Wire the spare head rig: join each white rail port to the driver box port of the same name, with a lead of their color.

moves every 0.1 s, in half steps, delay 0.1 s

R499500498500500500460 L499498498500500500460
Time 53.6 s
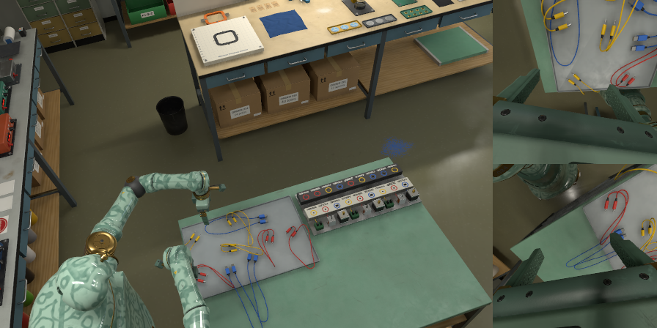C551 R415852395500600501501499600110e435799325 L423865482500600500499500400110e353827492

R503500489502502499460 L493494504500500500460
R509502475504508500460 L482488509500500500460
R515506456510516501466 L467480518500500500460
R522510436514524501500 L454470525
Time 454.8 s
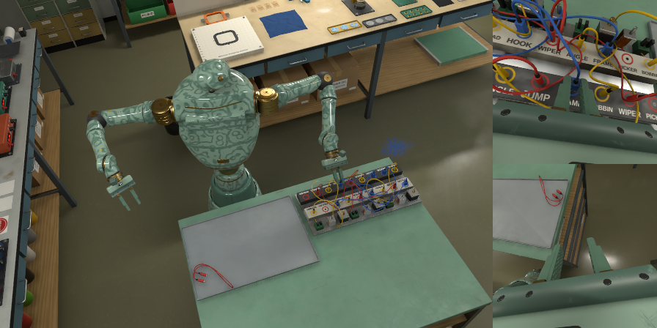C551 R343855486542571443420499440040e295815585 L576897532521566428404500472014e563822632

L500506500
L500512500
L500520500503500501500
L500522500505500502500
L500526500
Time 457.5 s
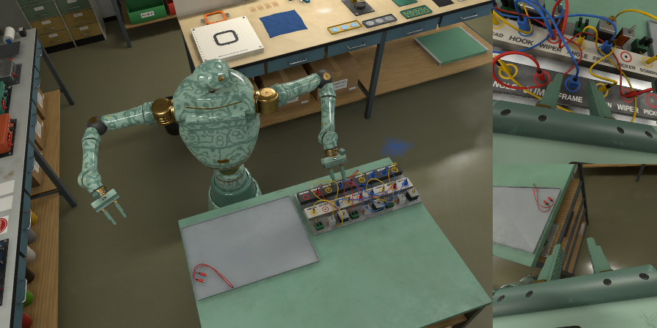C551 R326863473552562441424501435040e296818578 L575895534521566428404500472040e562821634

R454518466491496496500 L479412516502506499500
R470512478495498498500 L473402492502510499500
R484506488 L462406464503514501500e501416472
L450418441503516501500
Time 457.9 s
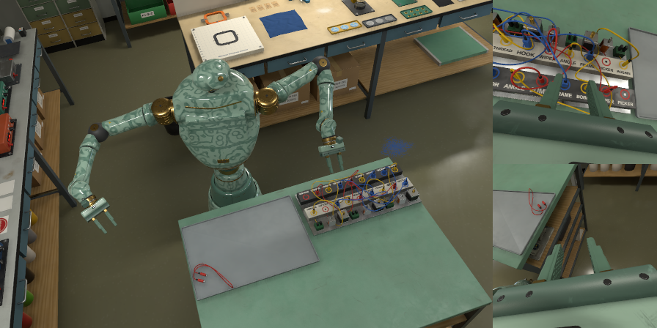C551 R317866466555557440426500432040e298821570 L570876536518567428403500477040e559804637

L438436427503518501500
L431450419503518501500
L429462415503518501500
L428468412503518501500
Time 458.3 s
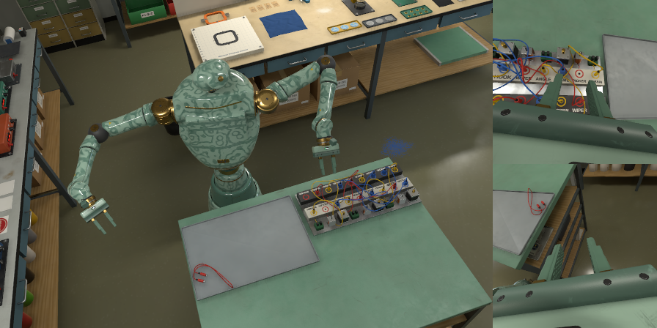C551 R317867466555557439426500433040e298821569 L557864520508569428401500489040e563794626

L428472412502518499500
L429474415500516500500
L437476425500514500500
L447478435500510500500
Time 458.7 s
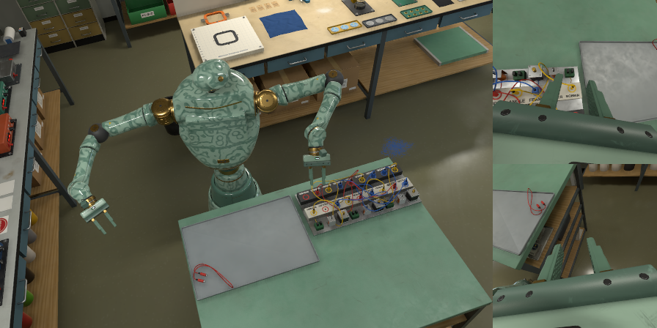C551 R317867466555558439426500433040e298821569 L542858502500571429400500501040e570802608

L462482450498506501500
L473488467498504501500
L486494483
hold
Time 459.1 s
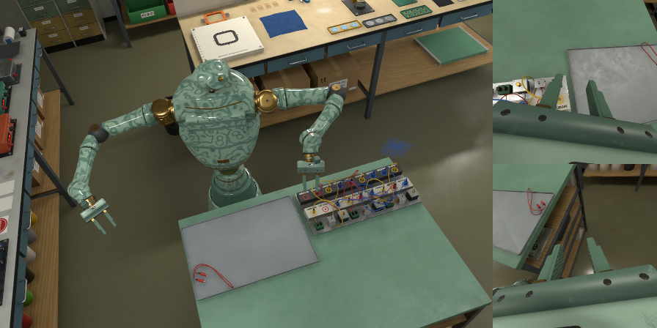C551 R317867466555558439426500433040e298821569 L535855493496571430400500505040e572813595

hold
L501498502
B500500501
B500500508
B500500520
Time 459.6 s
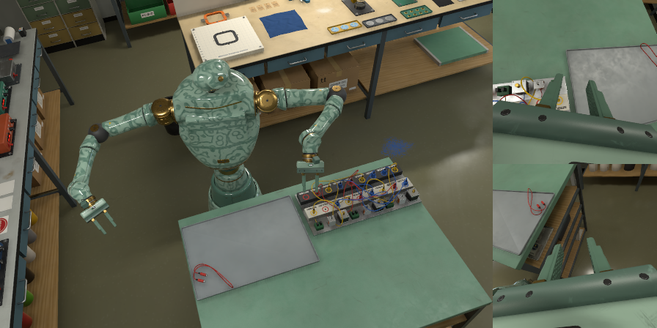C551 R317867466555558440426500432040e298821569 L535855492496571429400500505040e572814594

B500500536
B500500550
B500499561
B500499568
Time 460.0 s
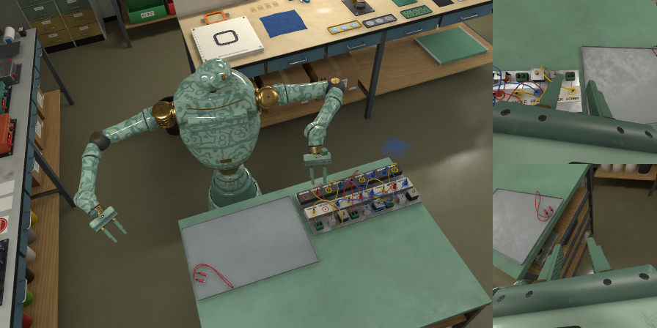C551 R334867454562557446435500424040e302821556 L547855505504571429400500494040e573814607

B500499575
B501500575
B501500573
B500500568
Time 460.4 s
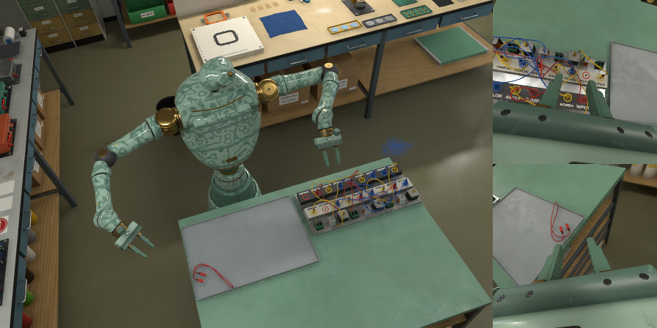C551 R368867436572558461452500412040e315821530 L566855531519571432404500473040e569814636

B500499560
B500499549
B500500535
B500500520
